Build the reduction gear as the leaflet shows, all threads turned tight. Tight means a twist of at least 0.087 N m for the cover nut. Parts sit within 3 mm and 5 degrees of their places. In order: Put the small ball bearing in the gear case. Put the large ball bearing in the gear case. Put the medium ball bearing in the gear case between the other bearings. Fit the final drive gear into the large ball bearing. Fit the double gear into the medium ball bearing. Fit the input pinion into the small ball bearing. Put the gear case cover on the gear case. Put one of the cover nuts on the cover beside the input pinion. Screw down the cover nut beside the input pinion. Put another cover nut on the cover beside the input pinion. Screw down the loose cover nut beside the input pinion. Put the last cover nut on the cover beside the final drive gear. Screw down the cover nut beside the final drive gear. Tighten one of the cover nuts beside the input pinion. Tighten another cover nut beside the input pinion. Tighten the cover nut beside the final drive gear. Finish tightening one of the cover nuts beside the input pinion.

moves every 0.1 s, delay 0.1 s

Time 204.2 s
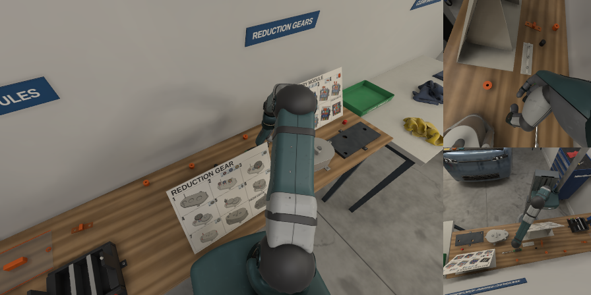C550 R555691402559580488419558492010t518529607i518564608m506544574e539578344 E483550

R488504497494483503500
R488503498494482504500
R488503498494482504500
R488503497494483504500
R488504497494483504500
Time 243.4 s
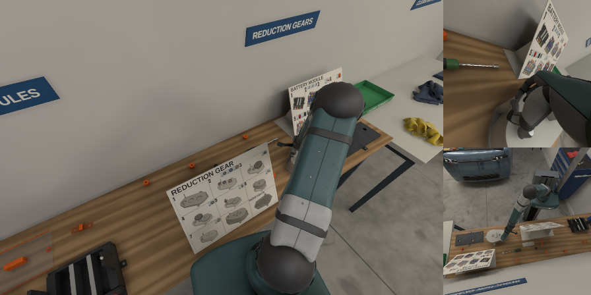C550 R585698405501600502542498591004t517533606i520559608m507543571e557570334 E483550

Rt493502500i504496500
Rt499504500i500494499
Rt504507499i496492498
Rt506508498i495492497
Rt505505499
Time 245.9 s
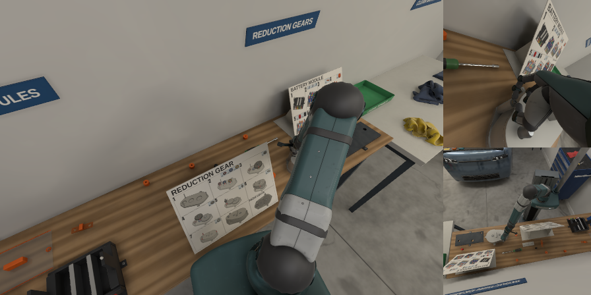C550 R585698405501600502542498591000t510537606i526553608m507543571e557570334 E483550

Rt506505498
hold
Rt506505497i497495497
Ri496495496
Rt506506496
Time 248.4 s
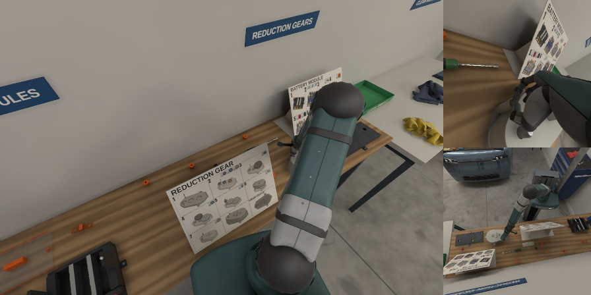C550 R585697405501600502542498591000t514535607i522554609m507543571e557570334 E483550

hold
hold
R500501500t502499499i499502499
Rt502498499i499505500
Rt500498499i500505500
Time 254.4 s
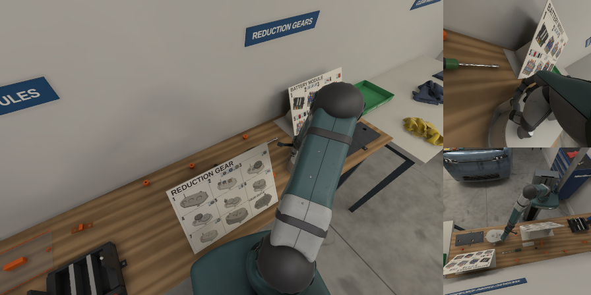C550 R585698405501600502542498591000t516535607i521554609m507543571e557570334 E483550

Rt502499499i499502499
Rt503498499i499505499
Rt501498499
Rt497498500i502503500
Rt492500500i506500500
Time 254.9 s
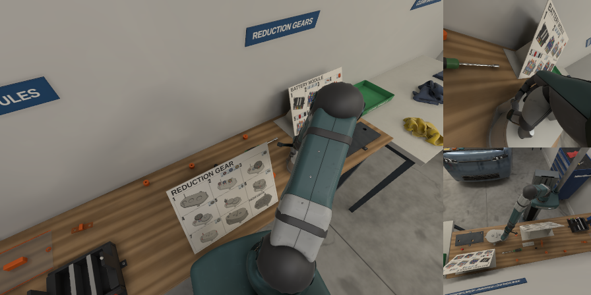C550 R585698404501600502542498591003t519533606i519558608m507543571e557570334 E483550

Rt491501500i509497500
Rt492502500i506496500
Rt497503500i502495500
Rt502506500i497493499
Rt505508499i495492498
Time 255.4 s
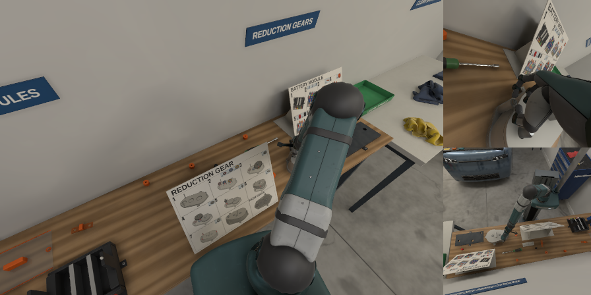C550 R585698404501600502542498591000t509534606i527555608m507543571e557570334 E483550

Rt506506499
hold
Rt506504497i497495496
Rt506504497
Rt506505497i497495496
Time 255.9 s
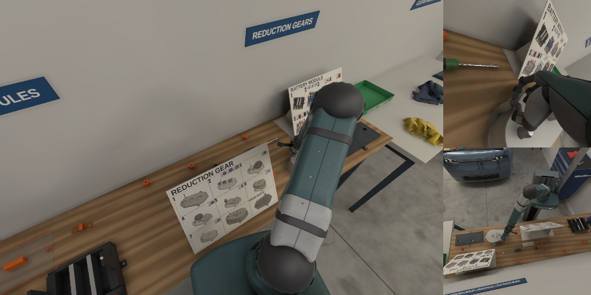C550 R585698405501600502542497591000t511537607i524553610m507543571e557570334 E483550

Rt506505497i497495496
Rt506506497
Ri498494496
Rt505506497
Rt503499499i499500499
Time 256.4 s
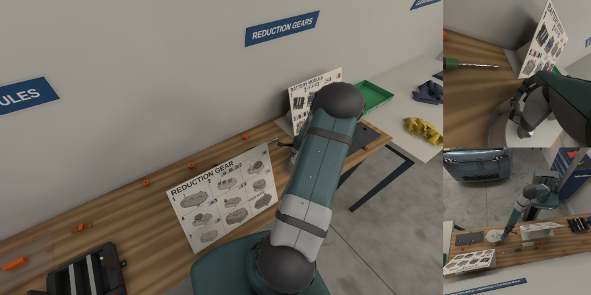C550 R585698405501600502542498591000t516535607i520555609m507543571e557570334 E483550

Ri499504499
Rt502498499i499505499
Rt498498500i501504500
Rt494499500i505501500
Rt491501500i508498500
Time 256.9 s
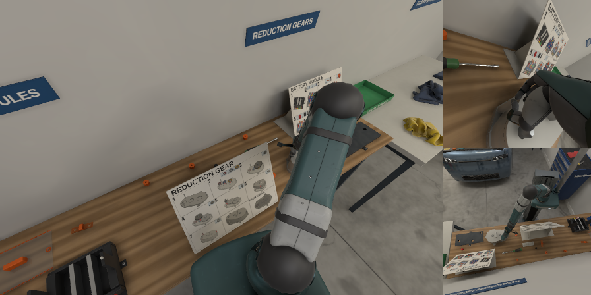C550 R585698404501600502542498591003t518533606i518559608m507543571e557570334 E483550

Rt491502500i508497500
Rt495503500i504496500
Rt500505500i499494499
Rt505507499i496492498
Rt506507498i495492497
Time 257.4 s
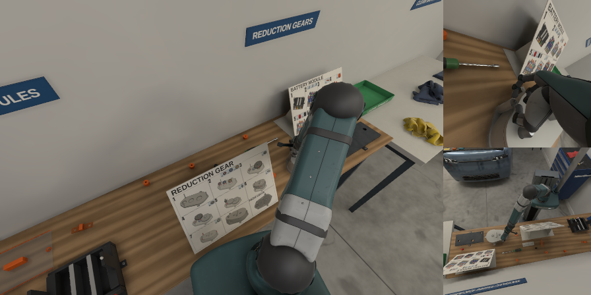C550 R585698404501600502542498591000t509536606i527555608m507543571e557570334 E483550

Rt505504499i496494498
Rt506504498i496495497
hold
Rt506505497i497495496
Rt506505497i497495496
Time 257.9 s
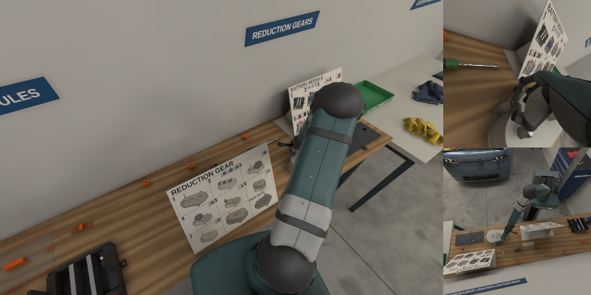C550 R585698405501600502542498591000t512536607i524554609m507543571e557570334 E483550

Rt506506496
Rt506506496i498495496
hold
Ri499494497
Rt502499500i498502500
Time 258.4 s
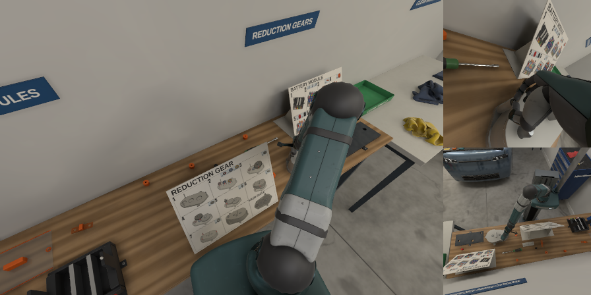C550 R585698405501600502542498591000t517535607i520555609m507543571e557570334 E483550

Rt502498499i498505499
Rt501497499i500505499
Rt496498500i503503500
Rt492500500i507499500
Rt490502501i508497501
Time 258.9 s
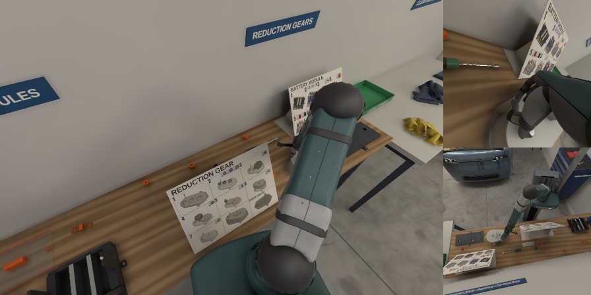C550 R585698404501600502542498591004t518533606i519559608m507543571e557570334 E483550

R500500500i506496500
Rt498504500i501495500
Rt503506499i497493498
Rt506508498i495492497
Rt506505498
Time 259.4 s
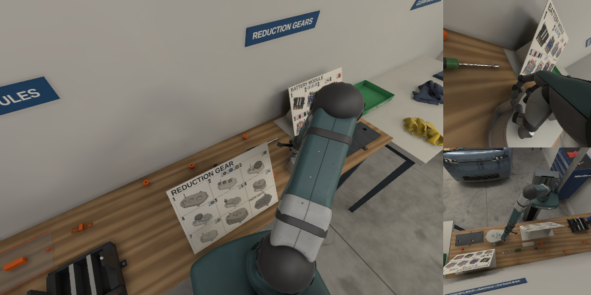C550 R585698404501600502542498591000t509537606i526553608m507543571e557570334 E483550

hold
Rt506504498
Rt506505497i497494496
Rt506505497i496495496
Rt506505497
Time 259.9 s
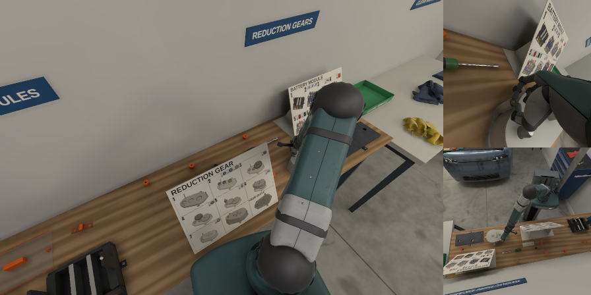C550 R585698405501600502542498591000t512536607i524554609m507543571e557570334 E483550

Rt506506497i497494496
Rt505506497i498494497
Rt505506497
Rt503499499i499501499
Rt503498499i500504499
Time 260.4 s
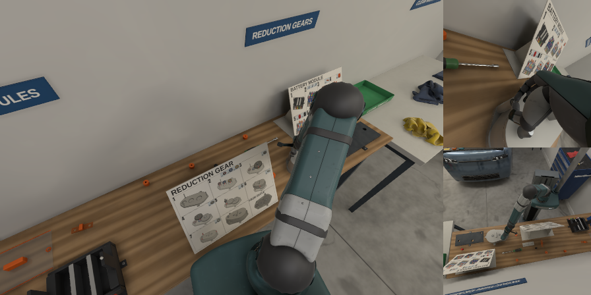C550 R585698405501600502542498591000t516535607i519555609m507543571e557570334 E483550

Rt501497499i500505499
Rt498498500i502504500
Rt493500500i505501500
Rt490501500i508498500
Rt491502500i507497500
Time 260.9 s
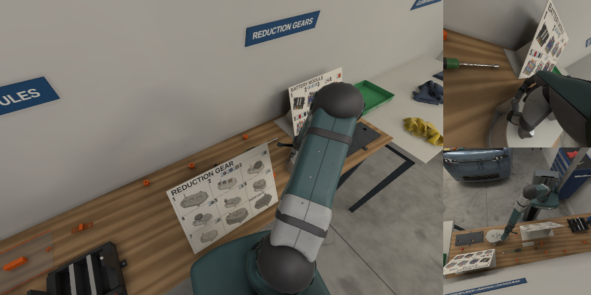C550 R585698404501600502542498591004t516533606i521559608m507543571e557570334 E483550

Rt496503500i503495500
Rt502506500i499493499
Rt505508499i495491498
Rt506506499
Ri496495497
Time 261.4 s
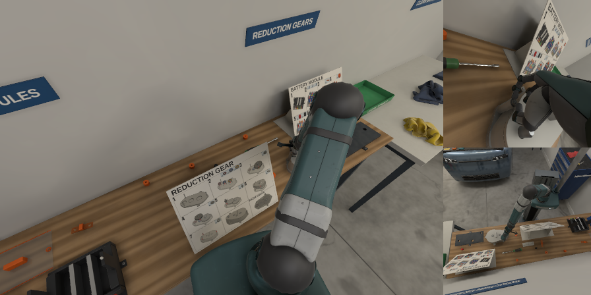C550 R585698405501600502542498591000t510537606i526553608m507543571e557570334 E483550

Rt506504497
hold
Rt506505497i497495496
Ri497495496
Rt506506496i497495496
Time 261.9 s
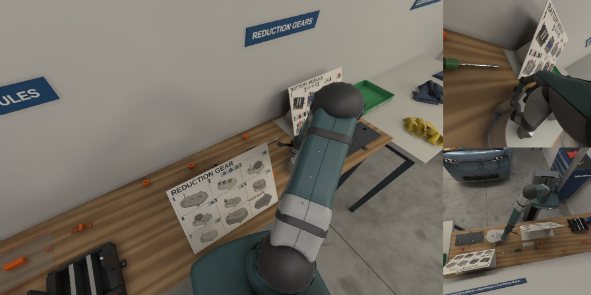C550 R585698405501600502542498591000t513536607i523553609m507543571e557570334 E483550

hold
Rt505506497
Rt502499500i498500500
Rt502499499i498503499
Rt502498499i498505499
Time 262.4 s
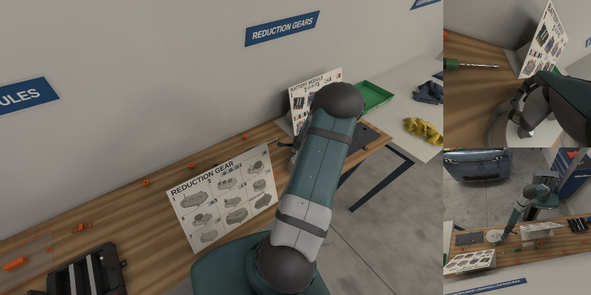C550 R585698405501600502542498591000t517535607i520555609m507543571e557570334 E483550

Rt500498500i501504500
Rt495499500i504502500
Rt492500500i508499500
Rt490501500i508497500
Rt494502500i505496500
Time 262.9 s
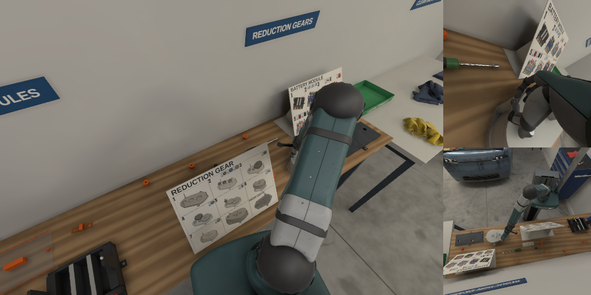C550 R585698404501600502542498591003t514533606i522559608m507543571e557570334 E483550

Rt499504500i500494499
Rt504507499i496492498
Rt506508498i495492497
Rt505505499i496494498
hold
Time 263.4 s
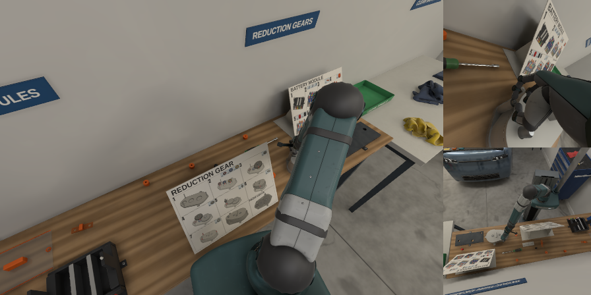C550 R585698405501600502542498591000t510537606i526553608m507543571e557570334 E483550

Rt506504498i496495497
Rt506505497i496495496
Rt506505497
Rt506506496
Rt505506496i498494496
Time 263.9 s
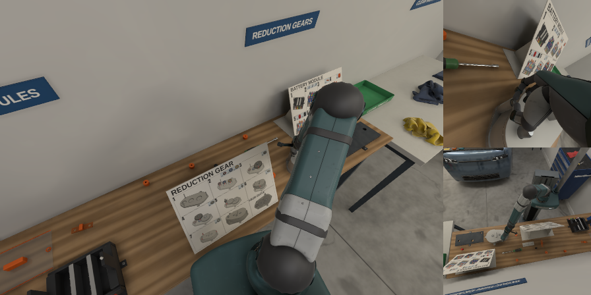C550 R585698405501600502542498591000t514536607i522554609m507543571e557570334 E483550

Rt505506496
hold
Rt502499499i499502499
Rt502498499i499505499
R500501500i500505500
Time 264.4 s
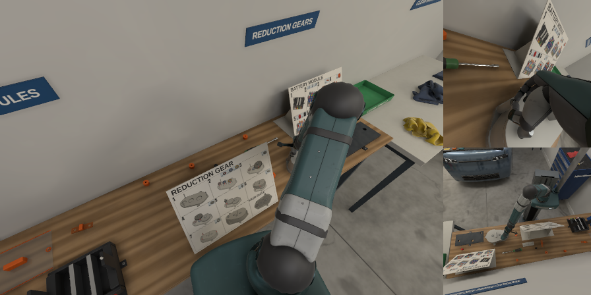C550 R585698405501600502542498591000t517535607i519555608m507543571e557570334 E483550

Rt497498500i503503500
Rt493500500i507500500
Rt490501500i508497500
Rt492502500i506496500
Rt497503500i502495500
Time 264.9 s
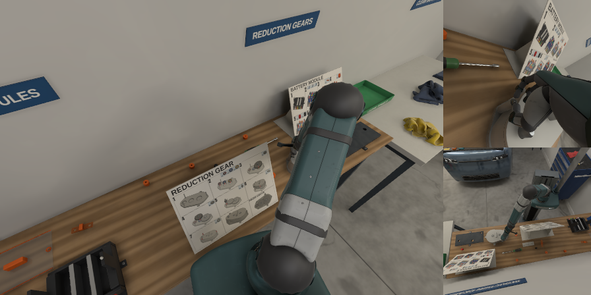C550 R585698404501600502542498591003t512533606i525558608m507543571e557571334 E483550

Rt503506499i498493498
Rt505508498i495492497
Rt506506499
hold
hold
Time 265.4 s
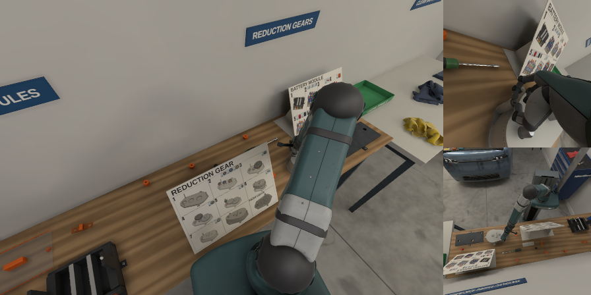C550 R585698405501600502542498591000t510537606i525553609m507543571e557570334 E483550

Rt505505497i496495496
Rt506505497
Rt506505497i496495496
Rt506505497i497494496
hold
